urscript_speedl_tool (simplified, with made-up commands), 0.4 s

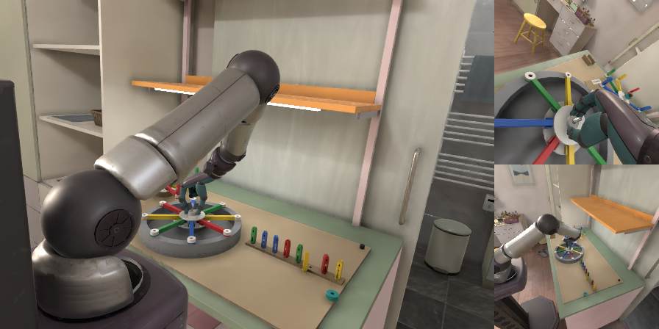R -137 401 910, 0 100 0, -95 0 32, 19, tips 15 27 124, 24 62 126, 6 61 126, -10 43 56, -22 42 51. Base. Camera 483, 2 26 97, 100 -8 0

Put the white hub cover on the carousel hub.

speedl(in_tool([0.000, 0.000, 0.000, 0.00, 0.00, 0.00]), a=5)
rq_move(139)
set_thumb([-0.001, -0.040, 0.000])
set_index([0.000, 0.051, -0.002])
set_middle([0.000, 0.048, -0.002])
set_ring([0.001, 0.001, 0.006])
set_little([0.002, -0.005, 0.007])
set_base([0.000, 0.000, 0.000])
